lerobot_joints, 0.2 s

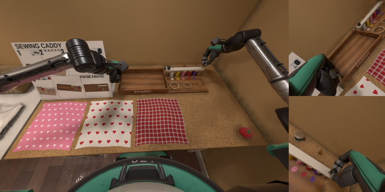R joints 51 52 -30 78 54 -67 8, 624 -406 919, 0 0 -100, 100 0 0, 10, tips 16 33 124, 23 60 125, 7 57 126, -10 43 56, -22 41 51. L joints 75 56 -72 129 50 -77 57, 451 107 953, 0 0 -100, -96 26 0, 0, tips 21 -44 80, 17 -48 125, 6 -44 74, -10 -40 66, -22 -39 60. Torso joints 253. Base. Camera 126 -3 1294, 57 -2 -82, -4 -100 0
{"right_j1.pos": 51.3, "right_j2.pos": 51.5, "right_j3.pos": -29.5, "right_j4.pos": 77.8, "right_j5.pos": 53.7, "right_j6.pos": -67.2, "right_j7.pos": 8.4, "right_grip.pos": 10, "right_thumb_x.pos": 15.6, "right_thumb_y.pos": 33.2, "right_thumb_z.pos": 124.1, "right_index_x.pos": 23.2, "right_index_y.pos": 59.9, "right_index_z.pos": 125.5, "right_middle_x.pos": 6.6, "right_middle_y.pos": 56.6, "right_middle_z.pos": 125.7, "right_ring_x.pos": -10.2, "right_ring_y.pos": 42.6, "right_ring_z.pos": 55.9, "right_little_x.pos": -21.8, "right_little_y.pos": 41.3, "right_little_z.pos": 50.8, "left_j1.pos": 75.0, "left_j2.pos": 55.9, "left_j3.pos": -72.0, "left_j4.pos": 129.3, "left_j5.pos": 49.9, "left_j6.pos": -76.6, "left_j7.pos": 57.3, "left_grip.pos": 0, "left_thumb_x.pos": 21.2, "left_thumb_y.pos": -44.3, "left_thumb_z.pos": 80.4, "left_index_x.pos": 17.3, "left_index_y.pos": -47.8, "left_index_z.pos": 124.5, "left_middle_x.pos": 5.7, "left_middle_y.pos": -43.9, "left_middle_z.pos": 74.3, "left_ring_x.pos": -10.0, "left_ring_y.pos": -40.2, "left_ring_z.pos": 66.3, "left_little_x.pos": -22.1, "left_little_y.pos": -38.9, "left_little_z.pos": 59.6, "t1.pos": 252.5, "forward.pos": 0.0, "left.pos": 0.0, "turn_left.pos": 0.0}

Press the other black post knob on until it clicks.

{"right_j1.pos": 50.9, "right_j2.pos": 51.2, "right_j3.pos": -29.7, "right_j4.pos": 77.4, "right_j5.pos": 53.4, "right_j6.pos": -66.4, "right_j7.pos": 8.3, "right_grip.pos": 0, "right_thumb_x.pos": 16.3, "right_thumb_y.pos": 46.7, "right_thumb_z.pos": 120.2, "right_index_x.pos": 21.4, "right_index_y.pos": 50.4, "right_index_z.pos": 122.3, "right_middle_x.pos": 6.5, "right_middle_y.pos": 52.4, "right_middle_z.pos": 124.1, "right_ring_x.pos": -10.6, "right_ring_y.pos": 42.1, "right_ring_z.pos": 55.7, "right_little_x.pos": -21.2, "right_little_y.pos": 40.9, "right_little_z.pos": 51.6, "left_j1.pos": 74.9, "left_j2.pos": 56.0, "left_j3.pos": -72.0, "left_j4.pos": 129.3, "left_j5.pos": 49.9, "left_j6.pos": -76.6, "left_j7.pos": 57.3, "left_grip.pos": 0, "left_thumb_x.pos": 21.2, "left_thumb_y.pos": -43.7, "left_thumb_z.pos": 80.1, "left_index_x.pos": 17.3, "left_index_y.pos": -47.8, "left_index_z.pos": 124.1, "left_middle_x.pos": 5.7, "left_middle_y.pos": -43.9, "left_middle_z.pos": 74.2, "left_ring_x.pos": -10.2, "left_ring_y.pos": -39.9, "left_ring_z.pos": 66.8, "left_little_x.pos": -22.4, "left_little_y.pos": -38.2, "left_little_z.pos": 59.9, "t1.pos": 252.5, "forward.pos": 0.0, "left.pos": 0.0, "turn_left.pos": 0.0}
